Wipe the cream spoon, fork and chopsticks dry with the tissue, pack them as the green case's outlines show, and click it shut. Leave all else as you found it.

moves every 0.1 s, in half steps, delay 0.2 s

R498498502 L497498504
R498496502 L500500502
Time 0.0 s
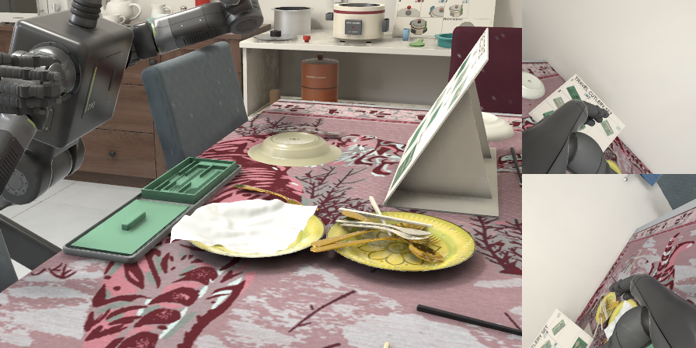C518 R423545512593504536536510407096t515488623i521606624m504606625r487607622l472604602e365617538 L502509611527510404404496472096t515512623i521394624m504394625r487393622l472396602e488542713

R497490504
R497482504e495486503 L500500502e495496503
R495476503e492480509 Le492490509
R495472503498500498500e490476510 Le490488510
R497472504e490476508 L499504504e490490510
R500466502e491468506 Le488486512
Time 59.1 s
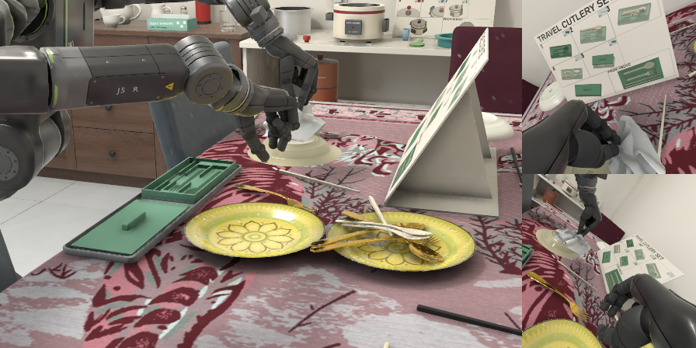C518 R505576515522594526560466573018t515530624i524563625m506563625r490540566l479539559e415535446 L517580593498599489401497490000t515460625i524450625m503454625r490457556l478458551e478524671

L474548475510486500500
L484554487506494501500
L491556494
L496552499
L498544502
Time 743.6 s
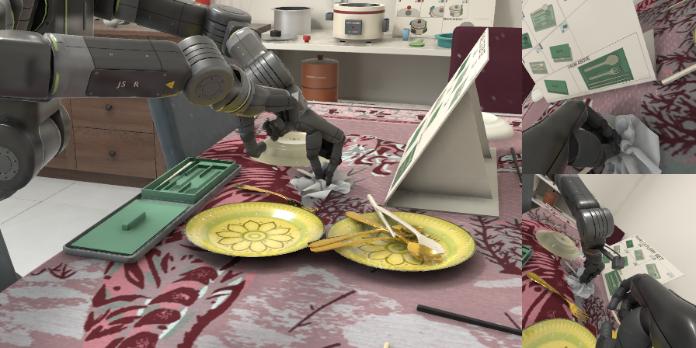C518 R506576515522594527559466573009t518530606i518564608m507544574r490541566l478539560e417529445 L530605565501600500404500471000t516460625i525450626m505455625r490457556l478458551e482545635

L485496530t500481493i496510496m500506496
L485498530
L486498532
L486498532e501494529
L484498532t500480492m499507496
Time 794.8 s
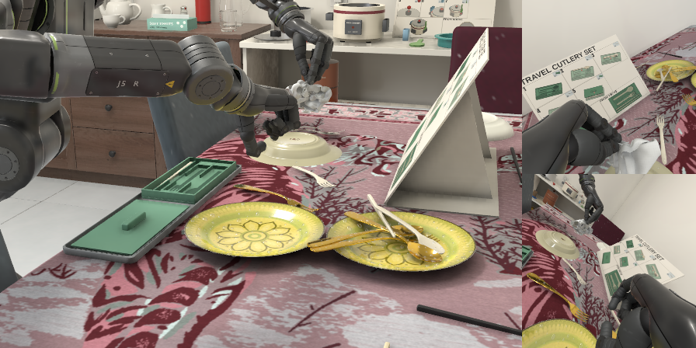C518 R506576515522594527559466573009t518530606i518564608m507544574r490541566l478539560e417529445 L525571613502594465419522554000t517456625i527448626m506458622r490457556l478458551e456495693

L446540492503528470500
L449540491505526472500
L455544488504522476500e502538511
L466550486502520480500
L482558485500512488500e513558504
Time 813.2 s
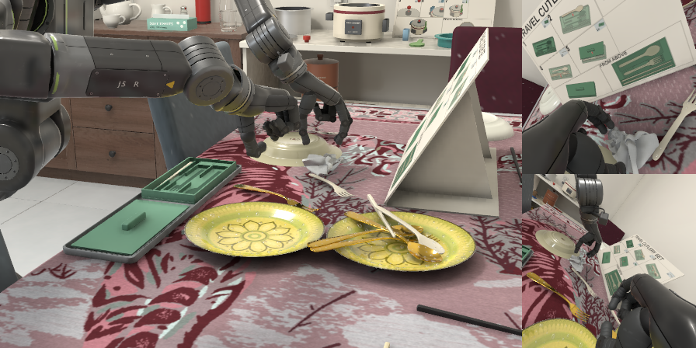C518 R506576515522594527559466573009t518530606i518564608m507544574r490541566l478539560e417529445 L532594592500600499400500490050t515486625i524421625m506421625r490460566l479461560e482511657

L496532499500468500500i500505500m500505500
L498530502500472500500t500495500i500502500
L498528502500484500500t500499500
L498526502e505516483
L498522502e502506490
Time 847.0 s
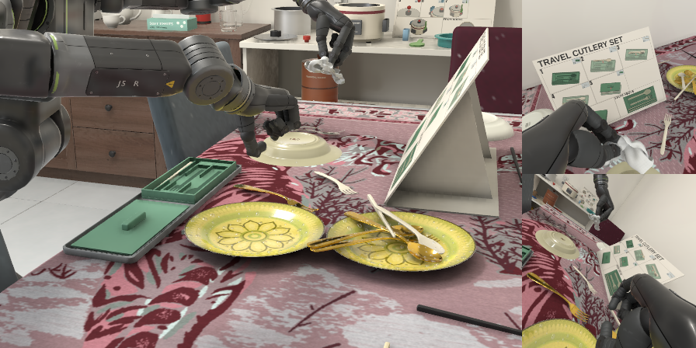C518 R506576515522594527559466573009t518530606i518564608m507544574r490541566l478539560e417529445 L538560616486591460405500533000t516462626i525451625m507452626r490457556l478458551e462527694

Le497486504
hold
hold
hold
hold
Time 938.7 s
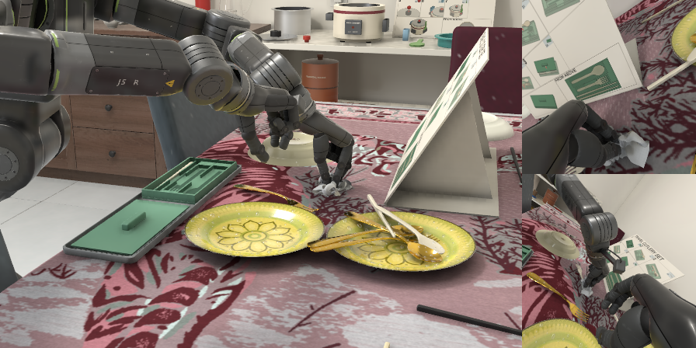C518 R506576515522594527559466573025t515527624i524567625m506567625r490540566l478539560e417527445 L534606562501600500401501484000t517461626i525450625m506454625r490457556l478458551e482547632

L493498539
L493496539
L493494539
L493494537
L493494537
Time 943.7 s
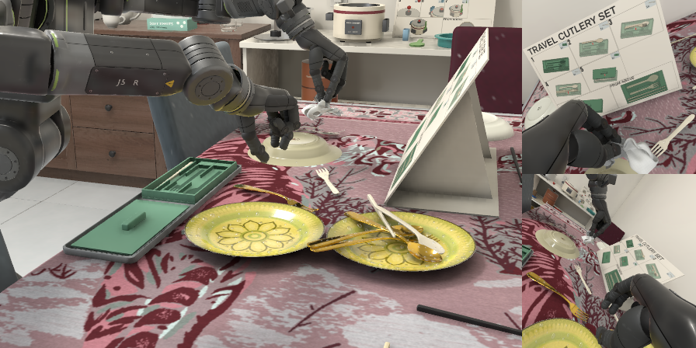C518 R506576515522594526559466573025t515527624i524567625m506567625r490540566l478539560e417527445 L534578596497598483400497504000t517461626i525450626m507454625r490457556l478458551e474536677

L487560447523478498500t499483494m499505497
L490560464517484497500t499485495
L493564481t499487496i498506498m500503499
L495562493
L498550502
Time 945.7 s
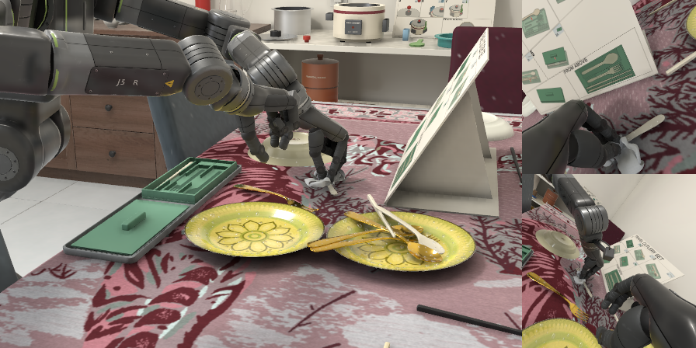C518 R506576515522594527559466573025t515527624i524567625m506567625r490540566l478539560e417527445 L533606568500600500401500486000t517461626i525450625m507454625r490457556l478458551e481549639

L504502466t500478492
L504502466
L502502464
L502502466t501480493m501506497
L502502466t501478491m501506496
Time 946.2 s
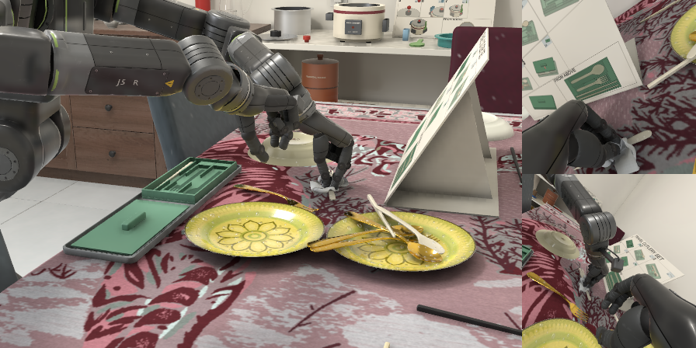C518 R506576515522594526559466573025t515527624i524567625m506567625r490540566l478539560e417527445 L535606559500600500401500487000t516461626i523450626m504455625r490457556l478458551e481548629

L501500470
L500500490
L498502514i497512495
L495502530t500479492
L493502537
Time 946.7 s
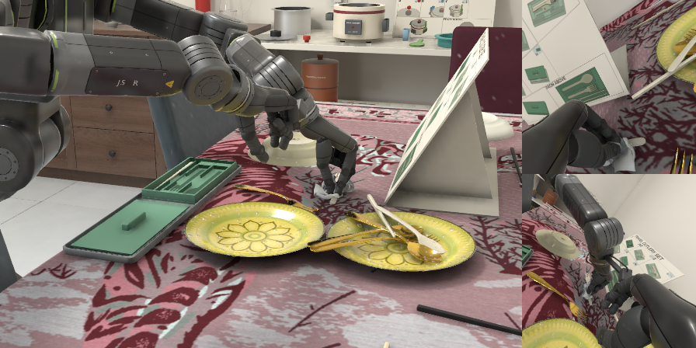C518 R506576515522594527559466573025t515527624i524567625m506567625r490540566l478539560e417527445 L535606554500600500401500487000t517460625i524449626m506454625r490457556l478458551e480548624

L493502539m499508496e504496535
L493500541
L493500541
L493500539t499481493i496510496m500506496
L493500539t500480492i496511496m500507496
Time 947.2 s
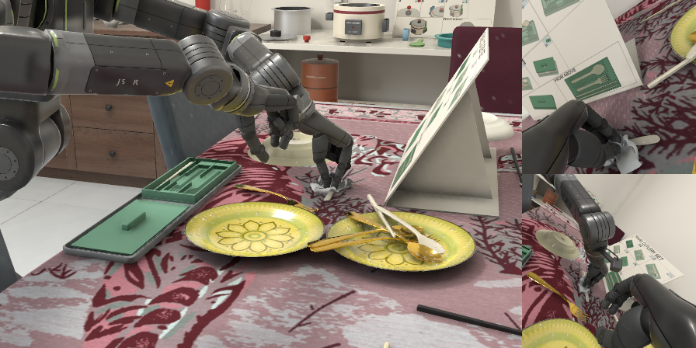C518 R506576515522594527559466573025t515527624i524567625m506567625r490540566l478539560e417527445 L534607563501600500401501487000t517460625i525450626m505455625r490457556l478458551e481548634

L493500539t500479492
L493498539
L493496539
L493496539
L491494537t499484494i496508497m500505497e500492535
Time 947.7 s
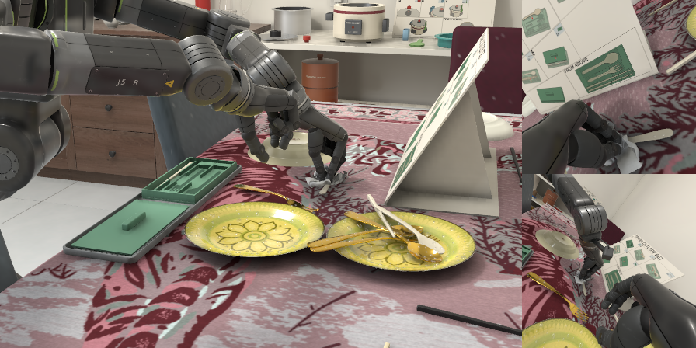C518 R506576515522594527559466573025t515527624i524567625m506567625r490540566l478539560e417527445 L533606572501600500401501487000t518461625i526450626m506454625r490457556l478458551e481548644

L489494537t499486495m500504498
L490494535t498487496i497507498m500503498
L490496535t498488496m499503498
L492498533t498487496m499504498
L496500522t498488496m499504498
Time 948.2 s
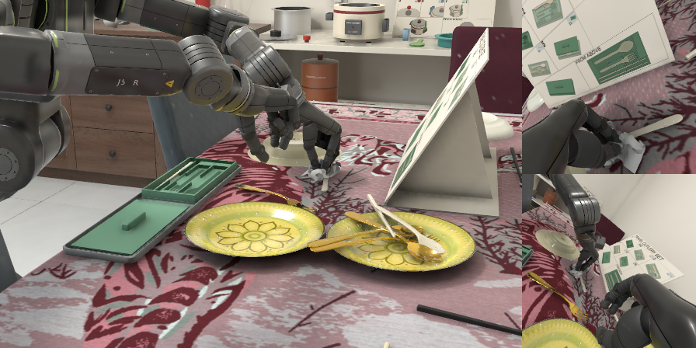C518 R506576515522594527559466573025t515527624i524567625m506567625r490540566l478539560e417527445 L530606581501600500401501487000t518460625i525449626m507454625r490457556l478458551e480547653

L499498508
hold
hold
hold
hold
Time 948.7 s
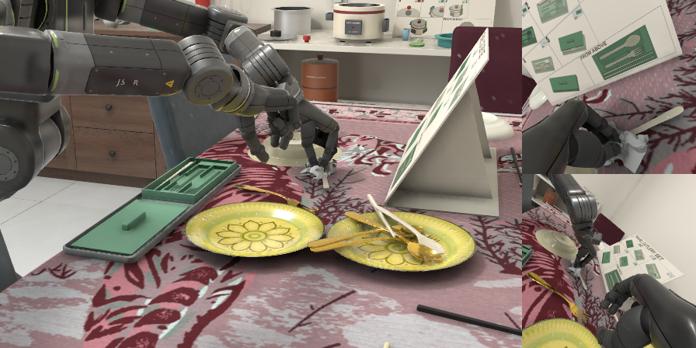C518 R506576515522594527559466573025t515527624i524567625m506567625r490540566l478539560e417527445 L530606584500600500401500487000t518460625i525449626m506454625r490457556l478458551e479548656

L506498499
L514498492
L511498482
L505498472
L500498467
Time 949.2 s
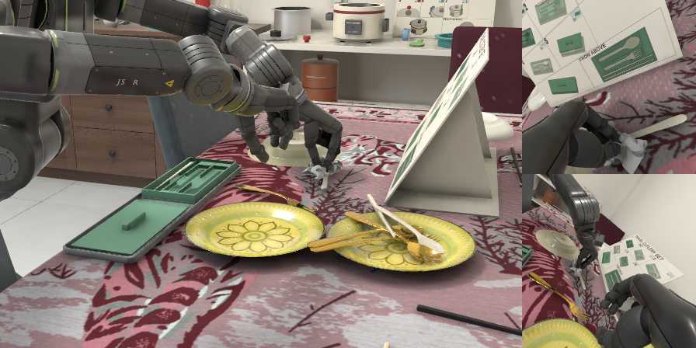C518 R506576515522594527559466573025t515527624i524567625m506567625r490540566l478539560e417527445 L532606582500600500401500487000t518460625i525449626m506454625r490457556l478458551e480548653

L498500467
L500502467e504498464
L500502465e505496462
L502500466
L504502468
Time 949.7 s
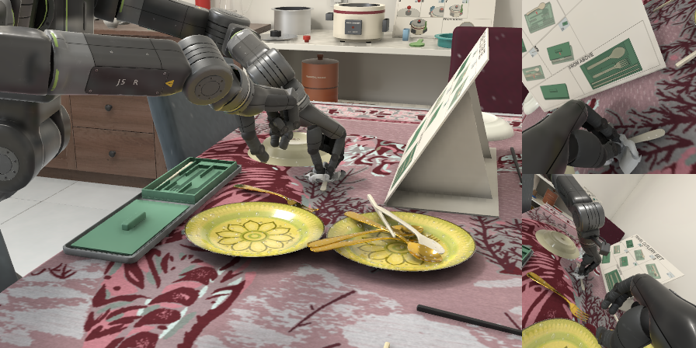C518 R506576515522594527559466573025t515527624i524567625m506567625r490540566l478539560e417527445 L533606572500600500401500487000t518460625i525449626m506454625r490457556l478458551e481548644

L504502466
L504502466
L502500466t498486495i497509497m499505498
L502500466t499484494i496509496m499506497
L502502466t499482493i496510496
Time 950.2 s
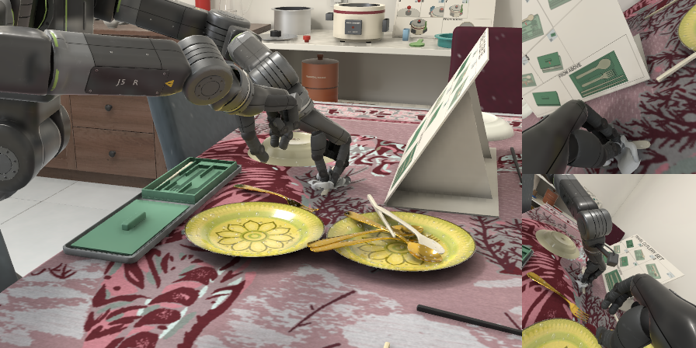C518 R506576515522594527559466573025t515527624i524567625m506567625r490540566l478539560e417527445 L534606563500600500401500486000t518460625i526449626m506454625r490457556l478458551e481548635

L504502466t499480492i496510496m499506496
L504500466t500478492i496510496m499507496
L502500468
hold
L498500500i497511496
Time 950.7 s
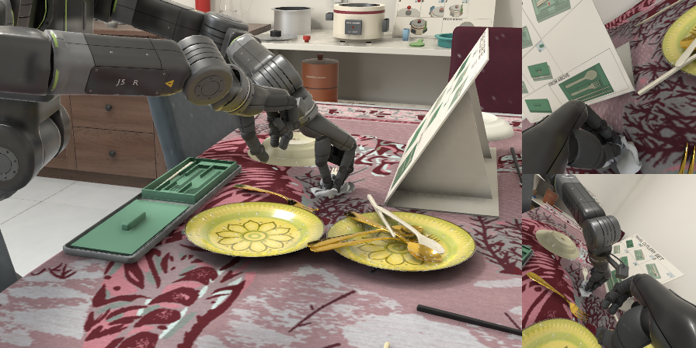C518 R506576515522594527559466573025t515527624i524567625m506567625r490540566l478539560e417527445 L535607554500600500401500487000t516461625i524450625m504455624r490457556l478458551e480548624

L496500520e505496515
L494500533
L495500540
L493500539
L493502539
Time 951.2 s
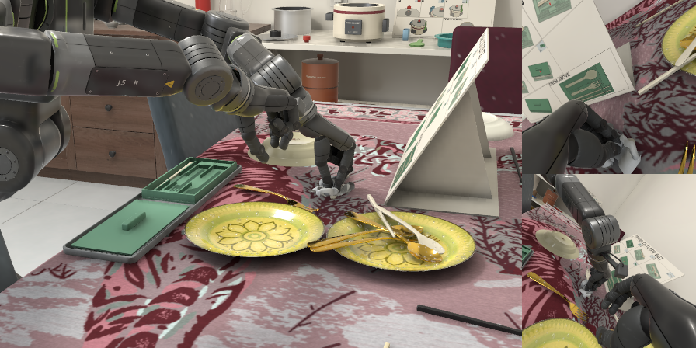C518 R506576515522594527559466573025t515527624i524567625m506567625r490540566l478539560e417527445 L535606558501600500401501487000t517460625i525450626m504455625r490457556l478458551e481548629

L493502539
L493502539
L493498539
L493498539
L493496537e500492533
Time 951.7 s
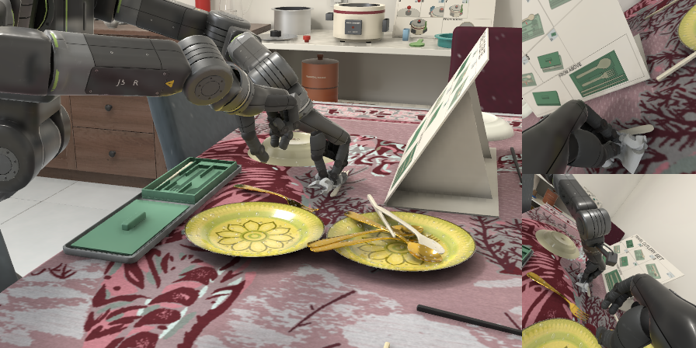C518 R506576515522594527559466573025t515527624i524567625m506567625r490540566l478539560e417527445 L533607567501600500401501487000t517460625i525450626m504455625r490457556l478458551e481549639

L493494537t500484495i497509497m501504498
L495492538t499489496i497507497m502502498
L494494535
L494494535m500503498
L493496537i498506498
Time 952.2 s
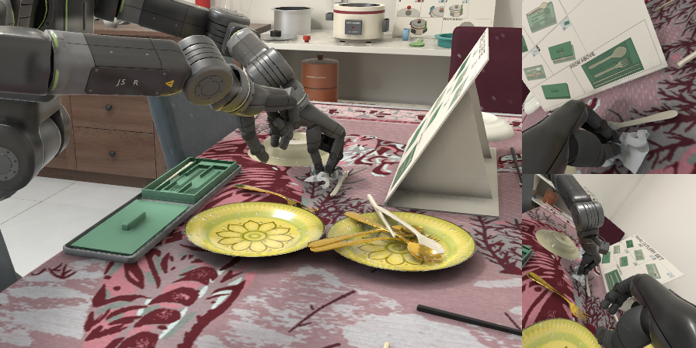C518 R506576515522594527559466573025t515527624i524567625m506567625r490540566l478539560e417527445 L532606577501600500401501487000t517461626i525450625m506454625r490457556l478458551e481548649

L494496535
L495488526
L495476515
L499454508e506472509
L497434504
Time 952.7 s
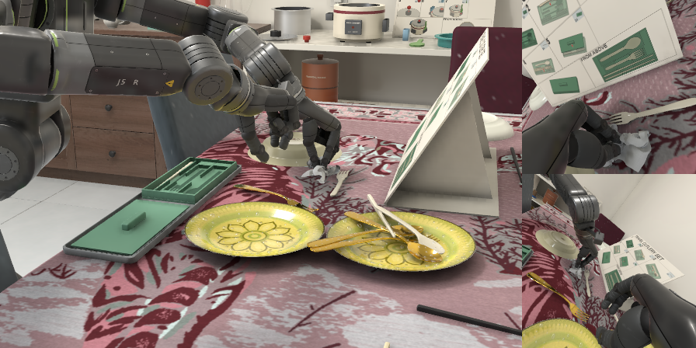C518 R506576515522594527559466573025t515527624i524567625m506567625r490540566l478539560e417527445 L531603584501600500401501486000t517461625i525450626m506455625r490457556l478458551e480547656

L500412502
L499404504
L501410516496504501500e502456525
L505422531489512502500e492462547
L509436550481520503500t499487496e476476575
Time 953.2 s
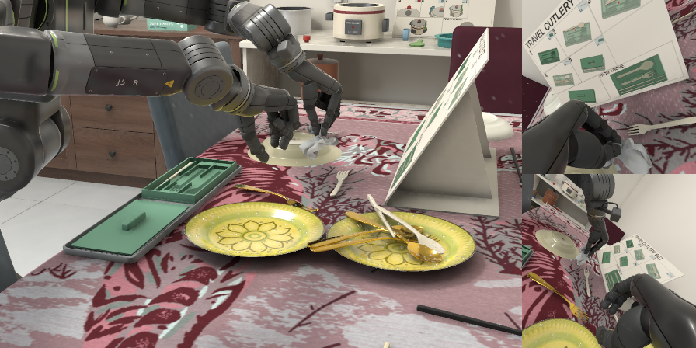C518 R506576515522594527559466573025t515527624i524567625m506567625r490540566l478539560e417527445 L531583585500600499401500488000t517461625i525450626m506455625r490457556l478458551e481536659

L513446565475526504500t499488496e463490593
L513456573473528503500t499487496e454498595
L513458573473528503500e452500585
L514458572471528503500e450500576
L514460570471528503500t499485495i497507497m500504498
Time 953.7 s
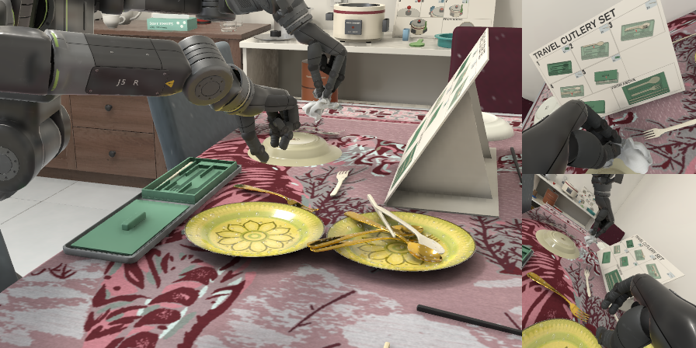C518 R506576515522594527559466573025t515527624i524567625m506567625r490540566l478539560e417527445 L534569600495598479401497510000t517461625i525450626m506454625r490457556l478458551e472533681

L516460572471528503500t499487496
L514462568475526502500t499488496m500503498
L508474544484516501500
L501490516t499487496m500504498
Lt499489496
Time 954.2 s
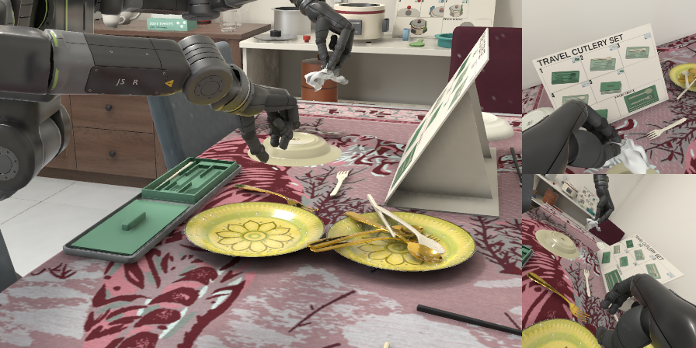C518 R506576515522594526559466573025t515527624i524567625m506567625r490540566l478539560e417527445 L538560616486591460405500532000t517460625i525450626m506453625r490457556l478458551e463534693

hold
hold
hold
L498498502
hold
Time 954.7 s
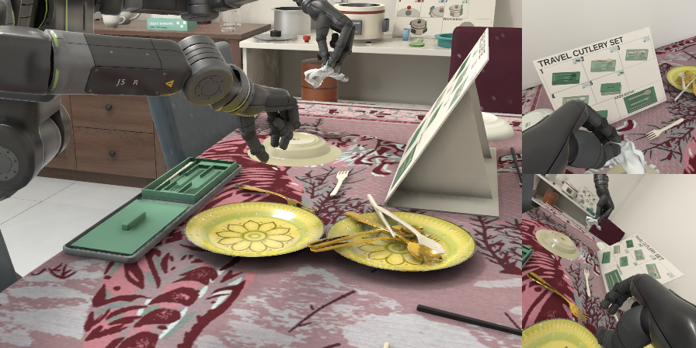C518 R506576515522594527559466573025t515527624i524567625m506567625r490540566l478539560e417527445 L538560616486590460405500532000t517461625i525450626m507453625r490457556l478458551e462534693

hold
hold
hold
hold
hold
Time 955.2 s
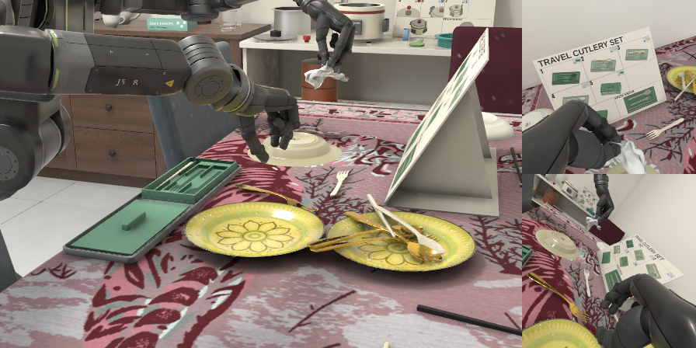C518 R506576515522594527559466573025t515527624i524567625m506567625r490540566l478539560e417527445 L538560616486590460405500532000t517461625i525450626m507453625r490457556l478458551e463534693

hold
hold
hold
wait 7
Le499488504
Le499474506
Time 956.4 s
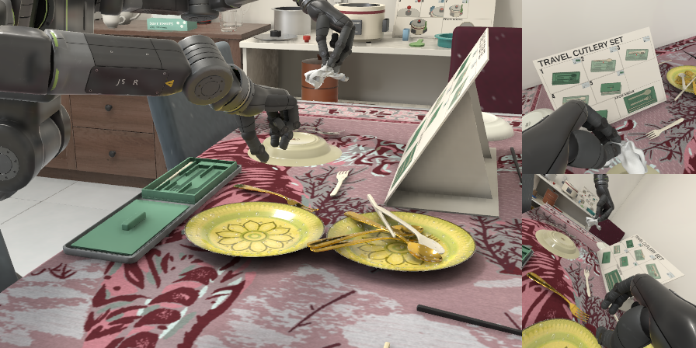C518 R506576515522594526559466573025t515527624i524567625m506567625r490540566l478539560e417527445 L538560616486590460405500532000t517461625i525450626m507453625r490457556l478458551e463534693

Le497466508
Le497462508
Le497466506
hold
hold
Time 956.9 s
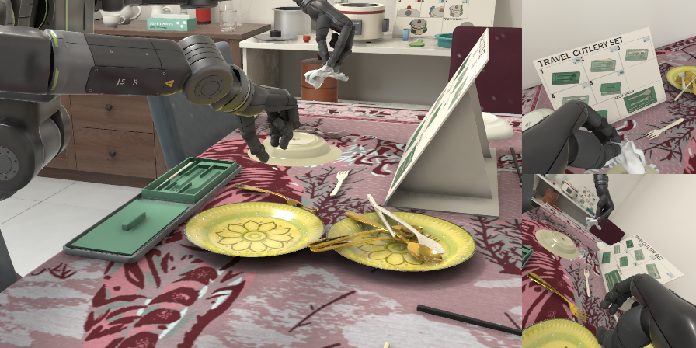C518 R506576515522594526559466573025t515527624i524567625m506567625r490540566l478539560e417527445 L538560616486590460405500532000t517461625i525450626m507453625r490457556l478458551e462526694

hold
hold
hold
hold
L498522465506500499500
L501546427510500500500e540500456
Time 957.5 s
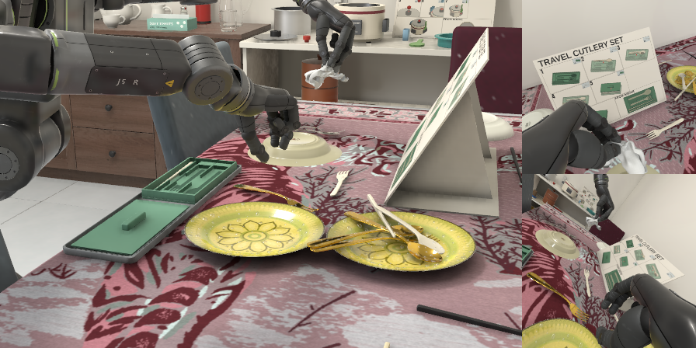C518 R506576515522594527559466573025t515527624i524567625m506567625r490540566l478539560e417527445 L538560616486590460405500532000t517461625i525450626m507453625r490457556l478458551e462525694

L500558407514498502500t499487496
L502554409514496502500
L500554411514498500500t499485495i497508497m499505497
L498556410514498500500t499487496i497507498m499504498
L499556413514498500500t498488496
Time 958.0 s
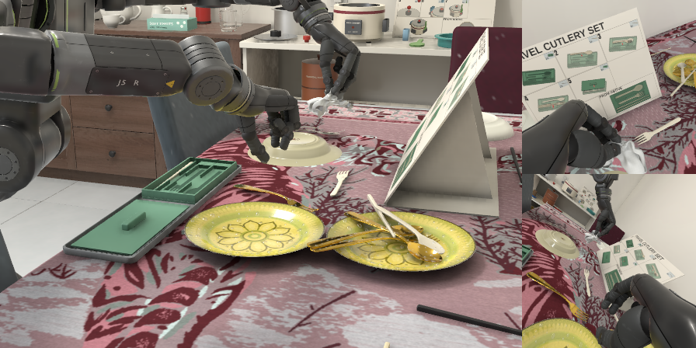C518 R506576515522594527559466573025t515527624i524567625m506567625r490540566l478539560e417527445 L538574595485594470405494531000t517460625i525450626m507453625r490457556l478458551e474527680

L501556417512498500500e536512415
L500558431510498500500t499485495i498508497m499505498
L499558449508498499500t499483494i498509497m499506497
L499562473t500481493i497509496
L498560489t499487496i497507498m499504498
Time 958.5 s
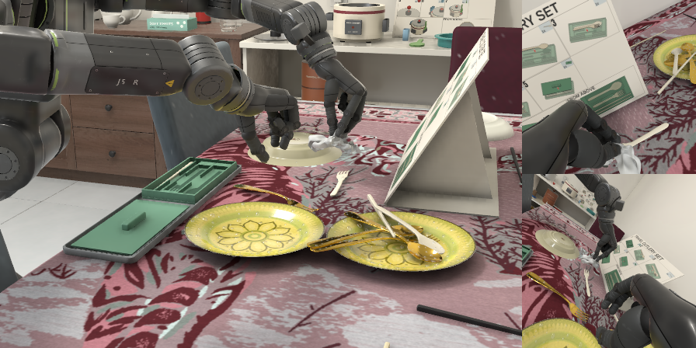C518 R506576515522594527559466573025t515527624i524567625m506567625r490540566l478539560e417527445 L539590575484597480405490528000t517461626i525450625m506454625r490457556l478458551e482531660

L498552500i497506498
L500540502t499488496
L500528502500500500500
L498522502m500503498e501506494
L499516508
